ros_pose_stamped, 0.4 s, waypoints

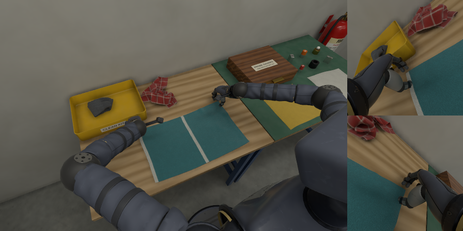R 641 -235 30, 3 0 -100, 100 0 3, 36, tips 15 22 124, 24 72 125, 6 72 125, -10 40 66, -21 39 60. L 639 223 29, 4 0 -100, -100 1 -4, 35, tips 15 -22 125, 24 -73 126, 6 -72 125, -10 -40 66, -21 -39 59. Base. Camera 88 267 875, 54 -23 -81, -41 -91 -1
right_pose: {position: {x: 0.6407, y: -0.2355, z: 0.0300}, orientation: {x: 0.708, y: 0.706, z: 0.012, w: 0.011}}
right_gripper: {position: 0.0357}
right_thumb: {thumb_x: 0.0148, thumb_y: 0.0216, thumb_z: 0.1242}
right_index: {index_x: 0.0240, index_y: 0.0723, index_z: 0.1252}
right_middle: {middle_x: 0.0062, middle_y: 0.0723, middle_z: 0.1253}
right_ring: {ring_x: -0.0097, ring_y: 0.0400, ring_z: 0.0661}
right_little: {little_x: -0.0210, little_y: 0.0393, little_z: 0.0598}
left_pose: {position: {x: 0.6389, y: 0.2228, z: 0.0294}, orientation: {x: -0.702, y: 0.712, z: -0.011, w: 0.014}}
left_gripper: {position: 0.0351}
left_thumb: {thumb_x: 0.0150, thumb_y: -0.0223, thumb_z: 0.1246}
left_index: {index_x: 0.0237, index_y: -0.0726, index_z: 0.1255}
left_middle: {middle_x: 0.0061, middle_y: -0.0721, middle_z: 0.1255}
left_ring: {ring_x: -0.0100, ring_y: -0.0401, ring_z: 0.0659}
left_little: {little_x: -0.0212, little_y: -0.0390, little_z: 0.0594}
base: {forward: 0.0000, left: 0.0000, turn_left: 0.000}

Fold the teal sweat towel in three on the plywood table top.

right_pose: {position: {x: 0.6236, y: -0.2407, z: 0.0742}, orientation: {x: 0.670, y: 0.742, z: 0.014, w: 0.012}}
right_gripper: {position: 0.0536}
right_thumb: {thumb_x: 0.0148, thumb_y: 0.0126, thumb_z: 0.1243}
right_index: {index_x: 0.0240, index_y: 0.0813, index_z: 0.1252}
right_middle: {middle_x: 0.0062, middle_y: 0.0813, middle_z: 0.1253}
right_ring: {ring_x: -0.0098, ring_y: 0.0399, ring_z: 0.0660}
right_little: {little_x: -0.0208, little_y: 0.0393, little_z: 0.0600}
left_pose: {position: {x: 0.6216, y: 0.2282, z: 0.0738}, orientation: {x: -0.662, y: 0.749, z: -0.013, w: 0.012}}
left_gripper: {position: 0.0541}
left_thumb: {thumb_x: 0.0150, thumb_y: -0.0126, thumb_z: 0.1243}
left_index: {index_x: 0.0237, index_y: -0.0811, index_z: 0.1255}
left_middle: {middle_x: 0.0061, middle_y: -0.0811, middle_z: 0.1255}
left_ring: {ring_x: -0.0101, ring_y: -0.0400, ring_z: 0.0658}
left_little: {little_x: -0.0209, little_y: -0.0390, little_z: 0.0593}
base: {forward: -0.0002, left: 0.0000, turn_left: 0.000}
